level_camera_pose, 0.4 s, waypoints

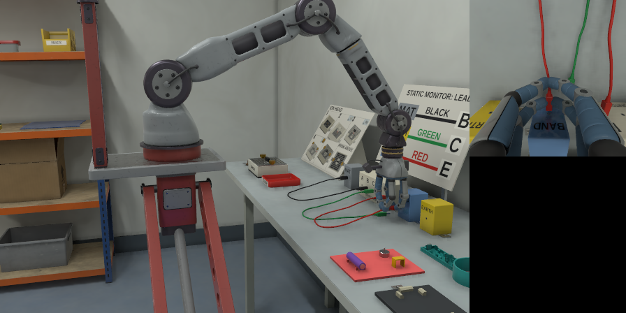R 451 421 1284, 1 100 0, -26 0 97, 0, tips 19 -3 146, 18 6 146, -18 12 145, -18 -8 144. Base. Camera 467, 0 20 98, 100 2 0
R613605571501600500474500597000t500500500i500500500m500500500r500500500 B500500500

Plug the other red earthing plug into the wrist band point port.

R616605572501600500474500597000t500541464i500447446m500448453r500550452 B500500499
